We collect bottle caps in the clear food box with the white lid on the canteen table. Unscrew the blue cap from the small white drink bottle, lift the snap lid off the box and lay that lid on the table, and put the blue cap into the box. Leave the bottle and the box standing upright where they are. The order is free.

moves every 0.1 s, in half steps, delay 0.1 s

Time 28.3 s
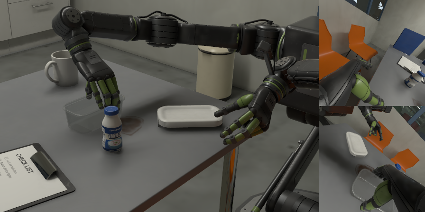C526 R466629516500600500576500434090t515493624i521600626m504596625r487599622l472594607e505596570 L541627480415553496495500600096t515510623i523397625m506395625r490460566l479461559e616581446

Rt500491497i500511495m500513499l500510495
R503498501t500495498i500505498m500507499l500508496
hold
R503484501
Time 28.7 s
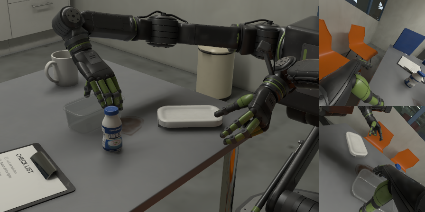C526 R466629516500600500576500435096t515485622i521609622m504609625r487609621l472605602e505597570 L541627480415553496495500600096t515510623i523397625m506395625r490460566l479461559e616581446

R504464502i500499501
R508442504
R511430509
R512432511
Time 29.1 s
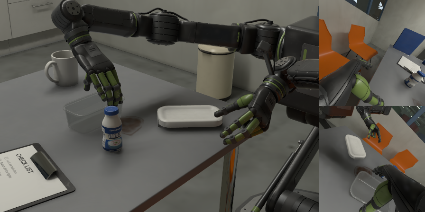C526 R467620517500600500576500435096t515485622i521608623m504608625r487609621l472605602e506591568 L541627480415553496495500600096t515510623i523397625m506395625r490460566l479461559e616581446

R510446508e510462493
R508468504e507470496
hold
R503496501
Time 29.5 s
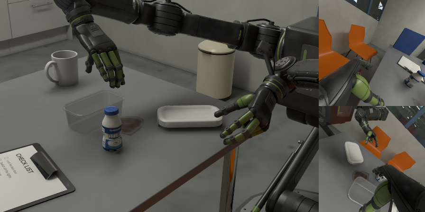C526 R468610518500600501576501434096t515485622i521608623m504608625r487609621l472605602e507586567 L541627480415553496495500600096t515510623i523397625m506395625r490460566l479461559e616582446

hold
Rl499502499
hold
Rt500501501i501499501r500487502l500498501
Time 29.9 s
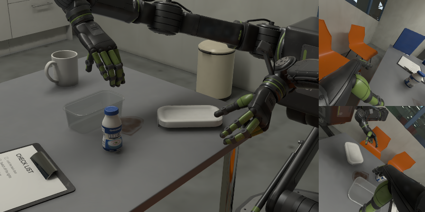C526 R468611518500600501575500434096t515485622i521608623m504608625r487609621l472606601e507586567 L541627480415553496495500600096t515510623i523397625m506395625r490460566l479461559e616581446

Ri502498501m501499500r501453493l502473507
Rt500502501i503498501m502498501r502438469l506442494
Rr503452447l507440465
Rr501480456l505465456
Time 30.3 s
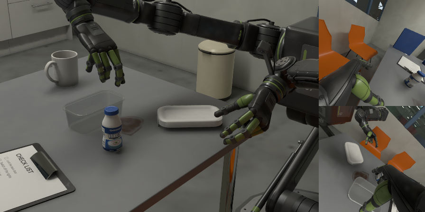C526 R468611518500600501575501434096t515487623i523606624m506607625r489550600l476559602e507586567 L541627480415553496495500600096t515510623i523397625m506395625r490460566l479461559e616581446

Rr501497478l501492469
Rl500501487
Rr500500498
Rr500500499
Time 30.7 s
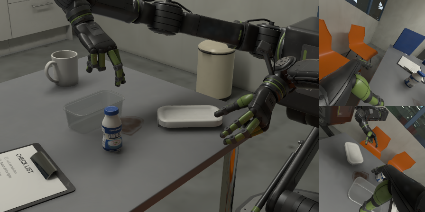C526 R468611518500600501575500434096t515487623i524606624m506606625r490540567l478539561e507586567 L541627480415553496495500600096t515510623i523397625m506395625r490460566l479461559e616582446

Rl500500499 Lt500501500i500498499r500501506l500501503
Li499497499m499499500r499495532l502504516
Lt500502500i498497499r497471552l498486541
Li498496499m498498500r497436545l493450544
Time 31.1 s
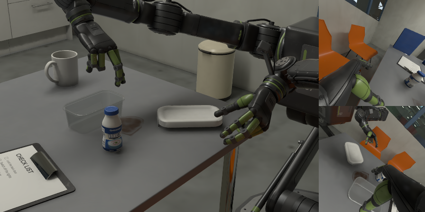C526 R468611518500600501575500434096t515487623i524606624m506606625r490540566l478539560e507586567 L541627480415553496495500600096t515512623i522396625m505395625r489454601l480463581e616582446

Lm499499500r498440521l492438524
Lr501471503l494455501
Lr501488498l500481494
Rt500503501i500498501m500498500 Lt500497501i500502501m500502500r500498499l501497498
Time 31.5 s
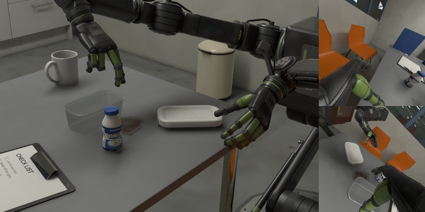C526 R468611518500600501575500434096t515487623i524606624m506606625r490540566l478539560e507586567 L541627480415553496495500600096t515512623i521396625m504394625r488398623l471401605e616581446

R505494487500510500500t500512502i500488501m500488500 L497498499501502502500t500488502i500511501m500512500r500508499l501504502
R510488469500526500500 L491498497501504502500t500489501m500512500
R514482445500534500500t500512500i500488500m500489500 L482498495499508503500t500495500i500503499m500505500r500503499
R517476421499536498500t500509500i500489500m500488500 L472498495501512504500t500497499i500501499m500503500r500502500
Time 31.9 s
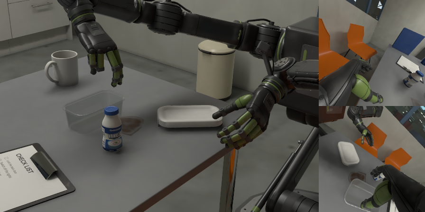C526 R470609512500600501564501423078t515500625i524593625m506594625r490540566l478539560e507586569 L538627480415552499499500600081t515501625i521406626m504405625r488405622l472405607e617582445

R520476404498536501500t500510500i500488500m500488500 L466498492501514504500t500494501i500503500m500503500
R522480401498536501500t500508500i500495500 L457500490502516506500t500498500i500501500m500501500r500501500
R522486408500536500500t501520498i499492499m500492498r500500498l501500498e508488476 L453500491502518506500m500501500r500501500
R518494416500538500500t500502500i500497500m500496500r500499500l501500499 L450498490502520506500
